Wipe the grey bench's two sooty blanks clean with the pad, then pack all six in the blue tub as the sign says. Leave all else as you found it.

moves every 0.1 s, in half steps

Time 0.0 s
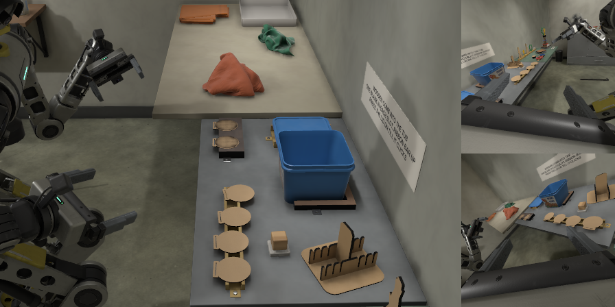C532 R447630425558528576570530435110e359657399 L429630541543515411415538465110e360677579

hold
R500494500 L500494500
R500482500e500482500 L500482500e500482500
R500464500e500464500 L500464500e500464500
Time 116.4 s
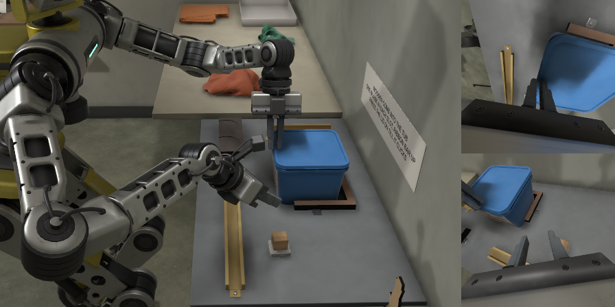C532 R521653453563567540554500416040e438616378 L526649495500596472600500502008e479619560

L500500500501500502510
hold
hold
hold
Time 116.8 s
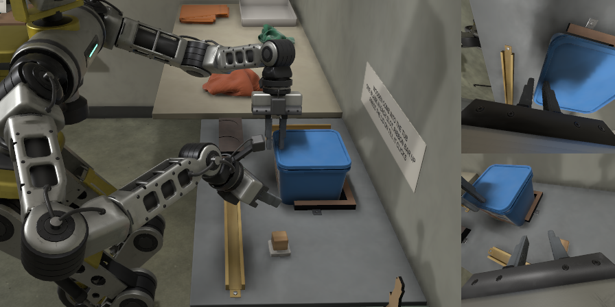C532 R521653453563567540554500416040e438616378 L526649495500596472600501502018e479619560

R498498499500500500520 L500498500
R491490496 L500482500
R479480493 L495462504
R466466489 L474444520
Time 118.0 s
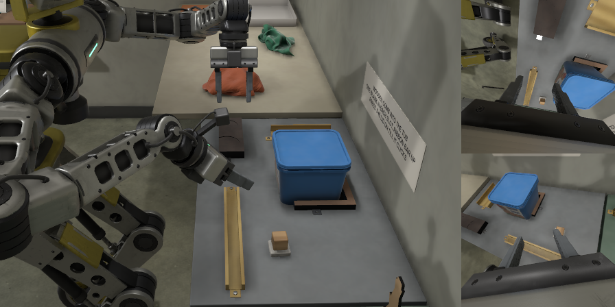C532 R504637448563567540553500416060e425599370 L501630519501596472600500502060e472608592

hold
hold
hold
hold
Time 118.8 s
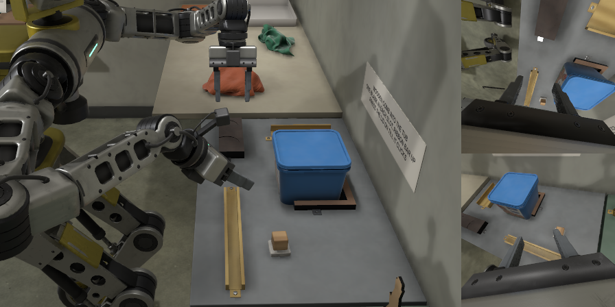C532 R505637448563567540554500416060e425599370 L501631520500596472600501502060e471608593

hold
hold
hold
hold
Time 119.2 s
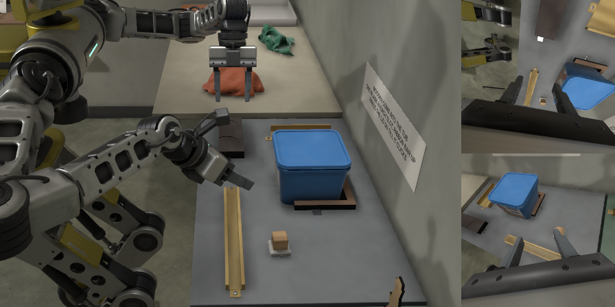C532 R505637448563567540554500416060e425599370 L501630520500596472600501502060e471608593

done
